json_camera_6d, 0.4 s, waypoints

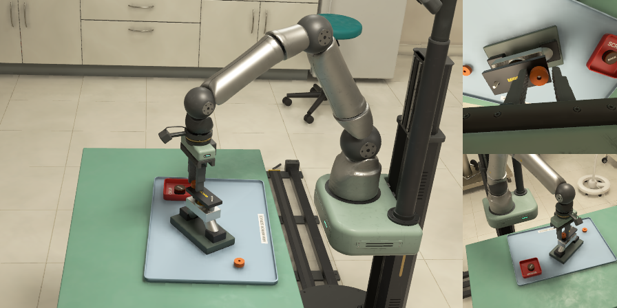R -90 72 1895, -6 88 47, -44 -45 78, 35. Camera 1106, 6 -88 -47
{"arm": {"position": [-0.090, 0.072, 1.895], "rotation": [-0.895, 0.160, -0.417, -0.442, -0.451, 0.775], "gripper": 0.035}}

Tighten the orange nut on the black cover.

{"arm": {"position": [-0.090, 0.073, 1.895], "rotation": [-0.892, 0.163, -0.422, -0.448, -0.449, 0.773], "gripper": 0.001}}
